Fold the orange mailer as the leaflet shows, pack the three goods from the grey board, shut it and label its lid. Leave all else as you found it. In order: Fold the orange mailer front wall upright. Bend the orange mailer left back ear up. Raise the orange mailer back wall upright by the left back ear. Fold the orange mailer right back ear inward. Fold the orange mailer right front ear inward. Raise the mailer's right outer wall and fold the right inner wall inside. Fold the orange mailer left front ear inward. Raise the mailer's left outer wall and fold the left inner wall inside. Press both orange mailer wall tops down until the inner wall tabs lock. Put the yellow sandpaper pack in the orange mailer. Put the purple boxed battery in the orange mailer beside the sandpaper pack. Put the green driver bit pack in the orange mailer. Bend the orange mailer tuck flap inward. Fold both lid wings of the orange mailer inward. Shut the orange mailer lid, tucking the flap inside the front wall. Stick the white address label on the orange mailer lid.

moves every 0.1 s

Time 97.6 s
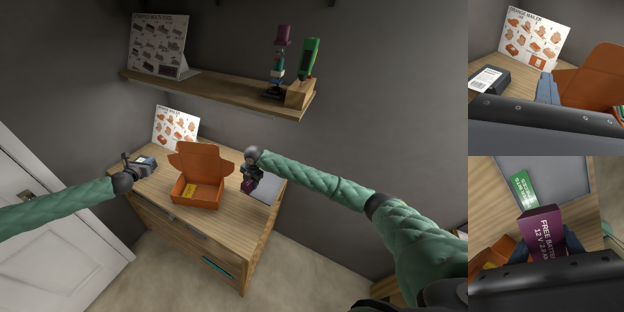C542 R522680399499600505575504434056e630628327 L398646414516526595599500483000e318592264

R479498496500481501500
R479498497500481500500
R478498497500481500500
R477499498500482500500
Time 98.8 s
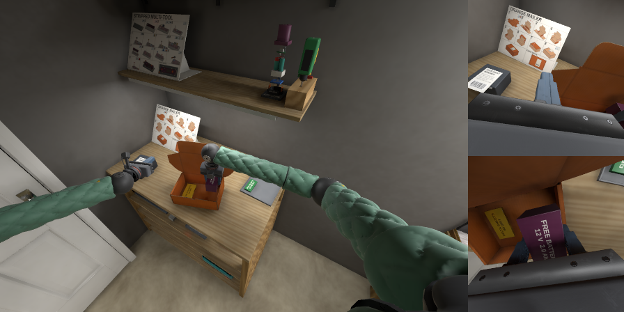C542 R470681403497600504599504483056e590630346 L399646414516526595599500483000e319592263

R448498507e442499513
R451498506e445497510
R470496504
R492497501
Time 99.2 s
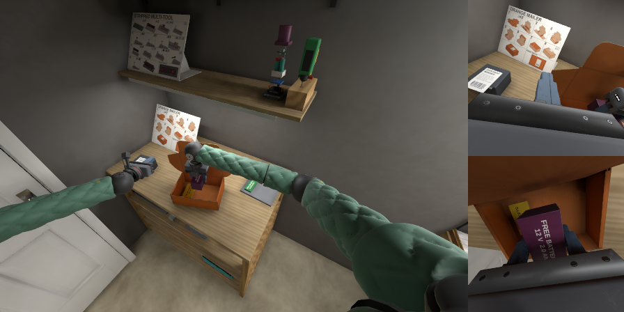C542 R454681405497600504599504483056e572629350 L399646414516526595599500483000e320592263

hold
hold
hold
hold
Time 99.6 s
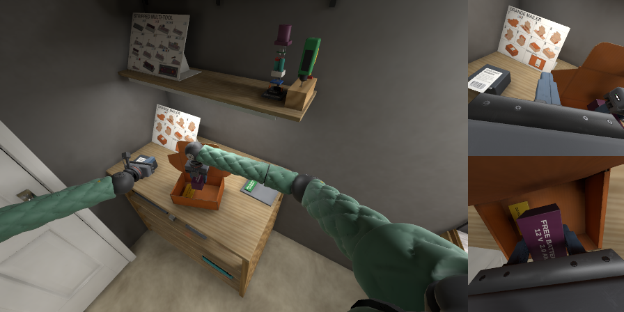C542 R454681406496600504598504483056e571629350 L399646414516526595599500483000e319592264

R499499499
hold
hold
hold
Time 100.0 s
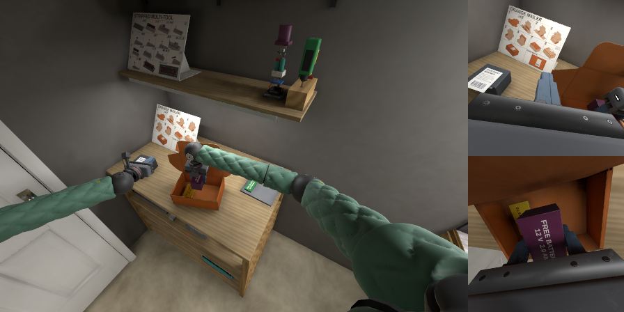C542 R454681406497600504598504483056e572629350 L399646414516526595599500483000e319592264

hold
R502518500500500500490
R502539501
R502546500
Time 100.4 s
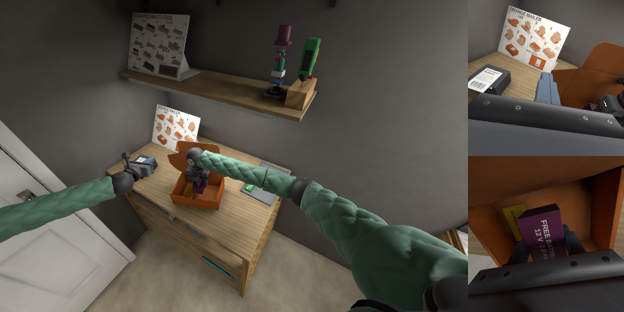C542 R454692406497600504598504483056e570632348 L399646414516526595599500483000e319592264

R501541501e487511493
R501531500e488508495
R501520499501500501510e489505497
R501509498500500500509e490502498
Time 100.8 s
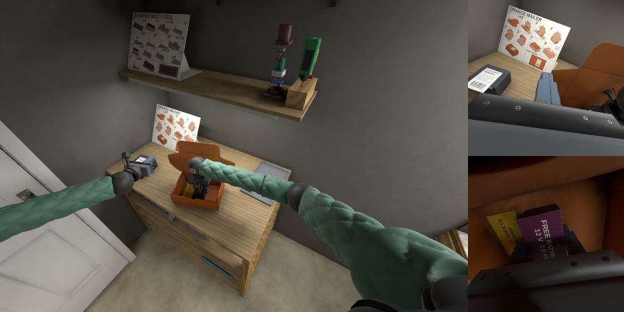C542 R454705406496600504598504483056e569636345 L399646414516526595599500483000e319592263

R502501499500500500500
hold
hold
hold
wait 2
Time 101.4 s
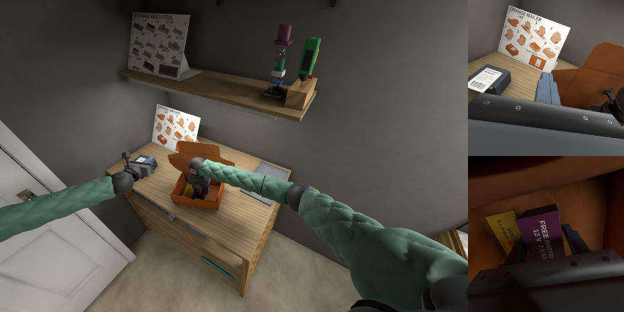C542 R454705407497600504598504483065e568637345 L399646414516526595599500483000e319592264

R501477497
R501455496
R504447496e504484512
R511452495e508484511
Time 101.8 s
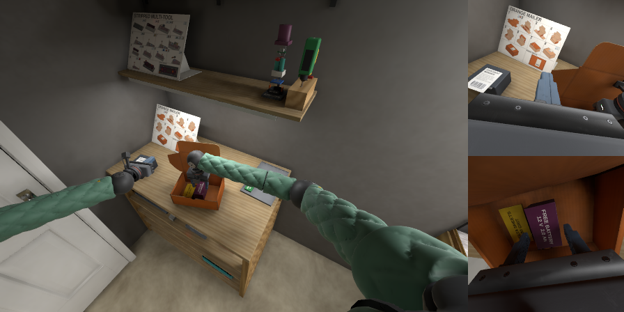C542 R455690405496600504598504483065e572633348 L399645414516526595599500483000e319592264

R528471494e521492504
R543489493e533498496
R552498492e540501492
R552499492e540500490
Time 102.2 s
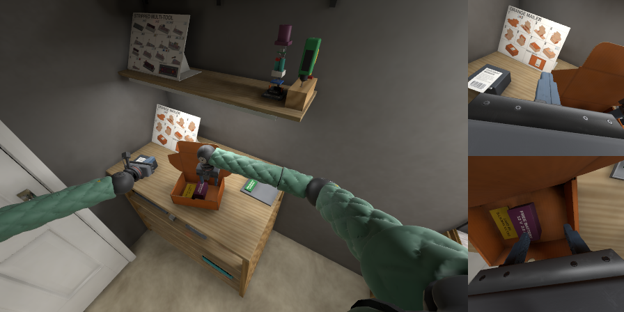C542 R471683403496600504598504483065e588631346 L399645414516526595599500483000e319592264

R551501492e539499489
R551500492e539497488
R550501492500501500500e538497487
R551501493500502500504e538496486
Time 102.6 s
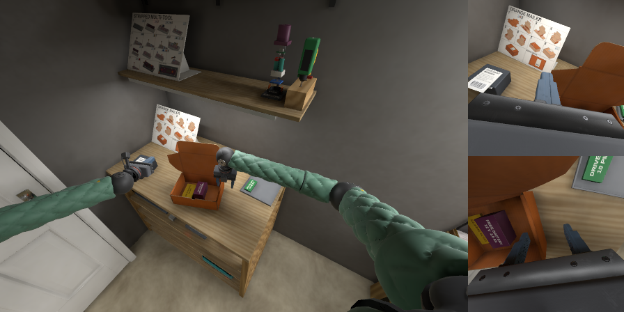C542 R492684399496600504598504483065e608630340 L399646414516526595599500483000e319592264

R551500495499505500500e535495486
R551500497498508499500e532494486
R552501502498511499500
R549502508499513499500
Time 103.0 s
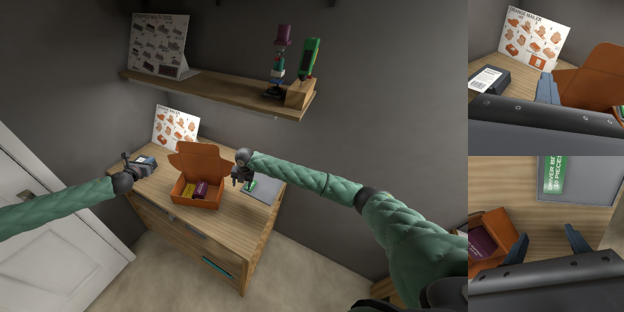C542 R514684399497600503596503472069e625627332 L398645414516526595599500483000e318592264

R539507521498515499500
R526511534498515499500
R515514542498514499500
R507514542499512499500e473502517
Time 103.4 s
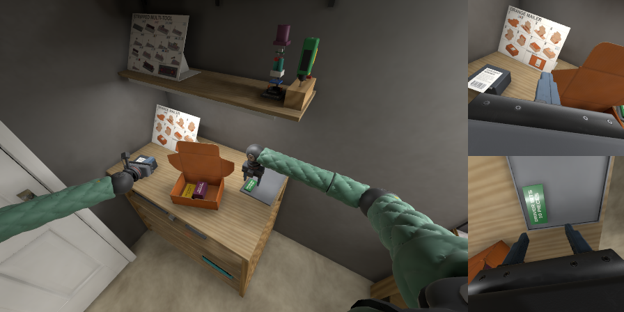C542 R526689413499600500587501451069e625627332 L398646414516526595599500483000e318592264

R502508527500508499500
hold
R501498499
hold
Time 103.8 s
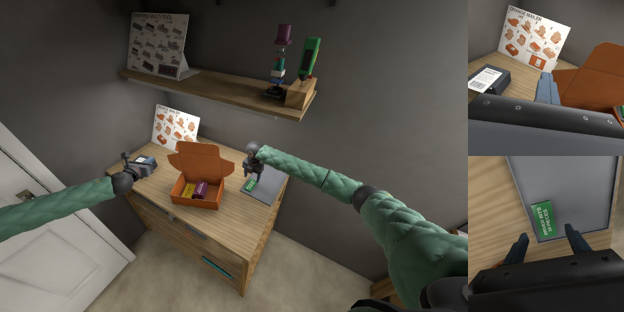C542 R527692419500600500584500445069e622627334 L399646413516526595599500483000e318592263

hold
hold
hold
R500500501
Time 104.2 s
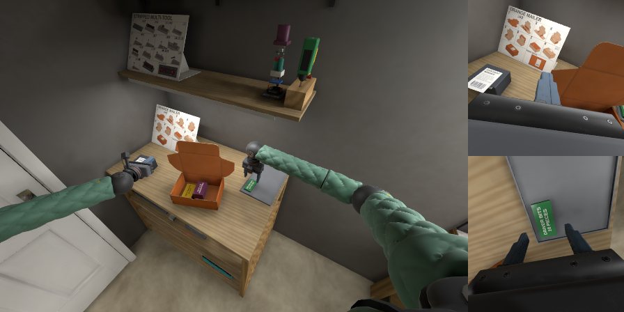C542 R527692419500600500584500445069e621627335 L398646414516526595599500483000e318592264

hold
hold
hold
R501518498500500500494
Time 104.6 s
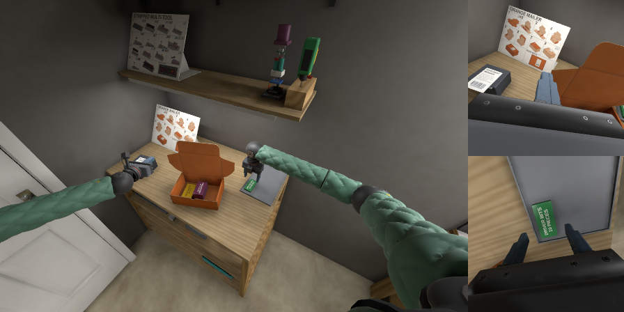C542 R527692419500600500584500445069e621627334 L398646414516526595599500483000e318592263

R501536499
R501537499
R501525500501499500494
R501513499
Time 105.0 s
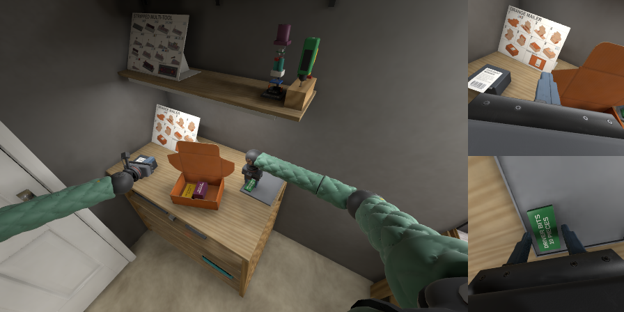C542 R527706420500600500584500446057e618632332 L398646414516526595599500483000e318592264

R501503498500500500500
hold
R501499498500500500494
R502499499
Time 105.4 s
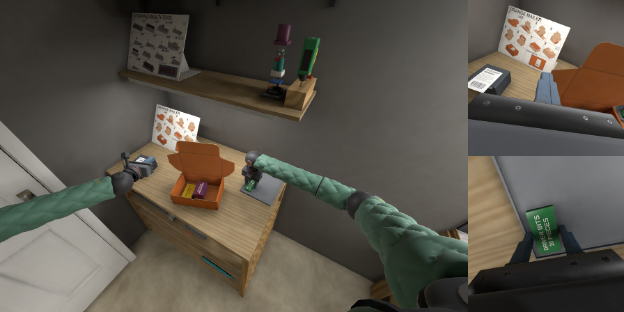C542 R527707419500600500584500446051e618632332 L398645414516526595599500483000e318592264

R502499500500500501494
hold
R501498499500500500494
hold
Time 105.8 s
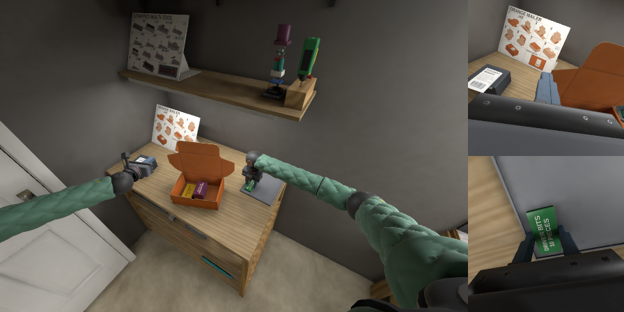C542 R527707420500600500584500446045e618632332 L398646414516526595599500483000e318592264

hold
hold
R501499499500500500504
hold
R502498499
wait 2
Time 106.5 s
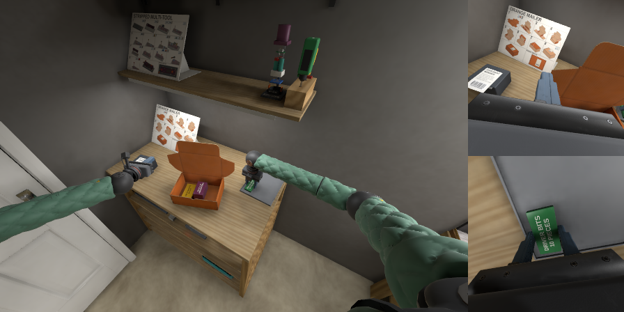C542 R527707419500600500584500446044e618632332 L398646414516526595599500483000e318592264

hold
R501476499e500491508
R501454497e505484510
R500447491500498500500e508484508
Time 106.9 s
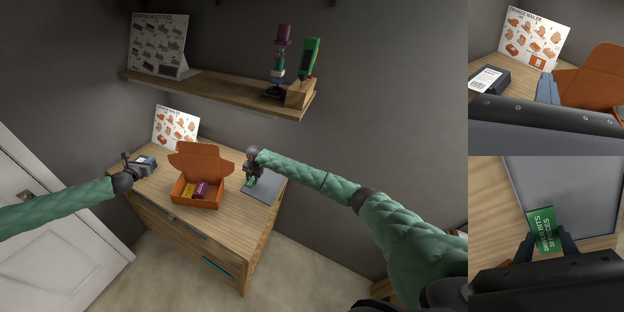C542 R527695418500600500584500446044e621629333 L398646414516526595599500483000e318592263

R499454481500495500500e509488504
R497467467500491500500e512493498
R493482457500487500500e510497495
R480492459499484500500
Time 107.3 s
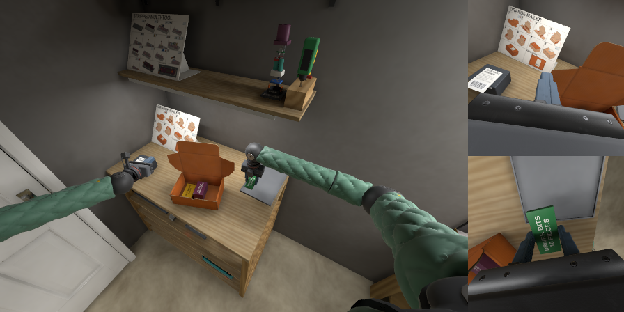C542 R524683404500600501592500460044e628624332 L398645414516526595599500483000e318592264

R466496468499483500500
R454499482500485500500
R449500493500488500500
R447499500500491501500e453506522
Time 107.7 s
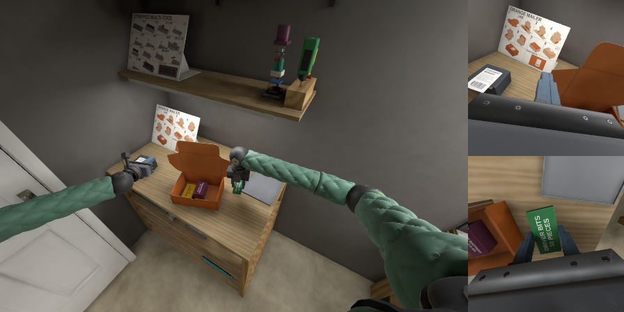C542 R504683398500600500598500480044e617628336 L398646414516526595599500483000e318592264

R448498504500494501500
R450498505
R450498506
R449498507
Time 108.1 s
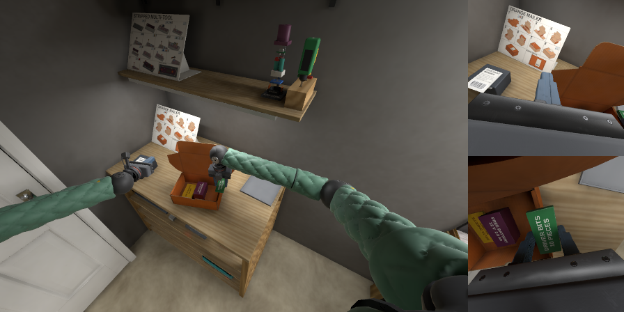C542 R484683400500600500599500483044e598630344 L399646414516526595599500483000e319592263

R454498507e449500515
R472498504e467497511
R490498501
hold
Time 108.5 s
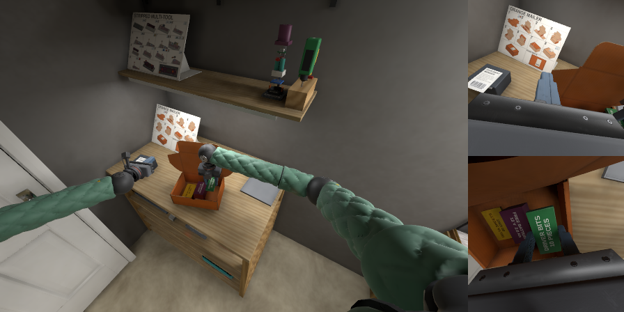C542 R471683403500600500599500483044e586630347 L399646414516526595599500483000e320592264

hold
hold
hold
R501519500500500500490
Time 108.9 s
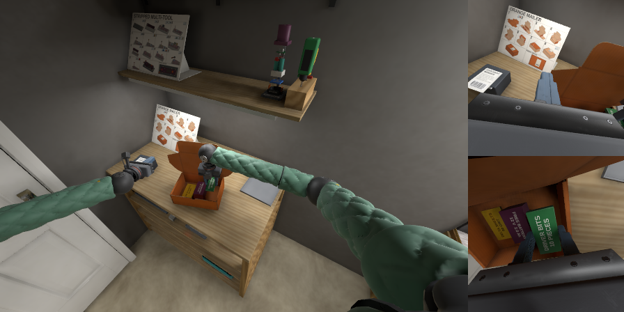C542 R471684403500600500599500483044e586630348 L399645414516526595599500483000e319592264

R501539501
R502546500
R502541501
R502532499
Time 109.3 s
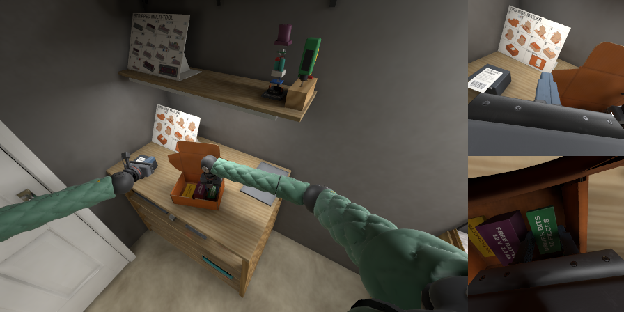C542 R471704403500600500599500483044e583636343 L399646414516526595599500483000e319592264

R502521499501500500510e489504499
R501509499
hold
hold
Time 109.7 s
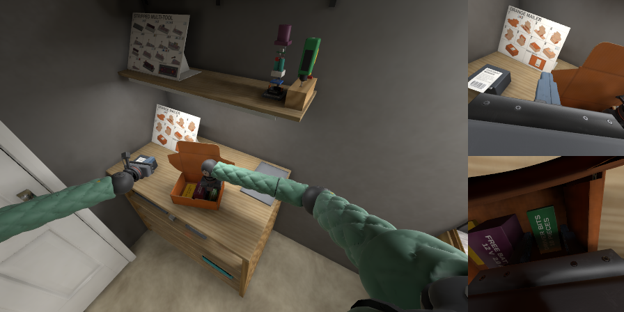C542 R471708403500600500599500483054e582637342 L399646414516526595599500483000e319592264

R501499499
hold
hold
hold
R501475497
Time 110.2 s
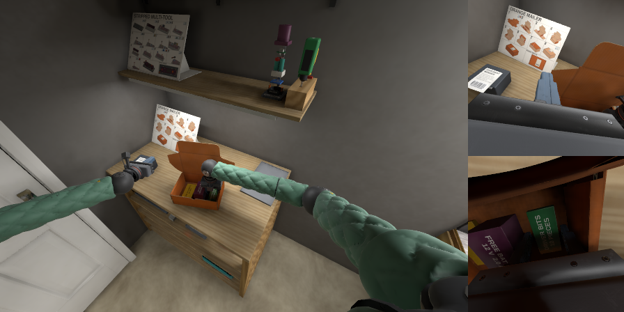C542 R471708403500600500599500483054e582637342 L399646414516526595599500483000e319592264

R501452494
R502443494501499501500
R505445493502497501511e508483512
R511455493505493502500e517483509
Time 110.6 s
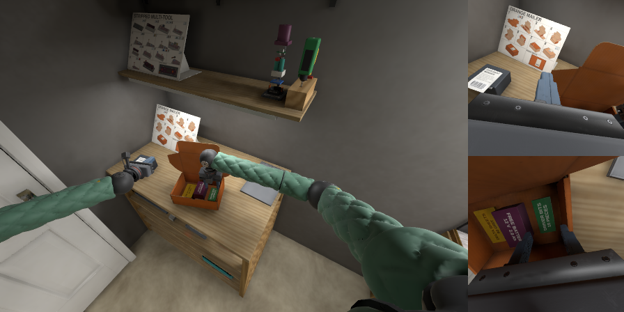C542 R472689401499600502599501484054e588632346 L399646414516526595599500483000e319592264

R516468494509488504500 L504496500
R519477494511486505500 L521485504
R521481494511485505500 L538473508
R521483494511485505500 L546467511e514495537
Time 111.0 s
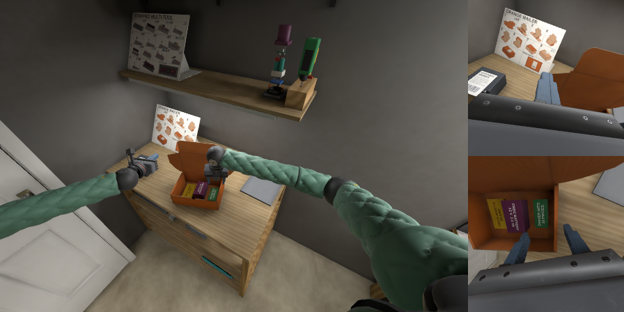C542 R479675399491598516600508506065e603627345 L407640416516526595599500483000e321591269

R521483495511485505500 L548466511e515493539
R519484495511486505500 L545468511e517496538
R519483494511486505500 L546469512e520498540
R518483494511486504500 L546475515e524500542
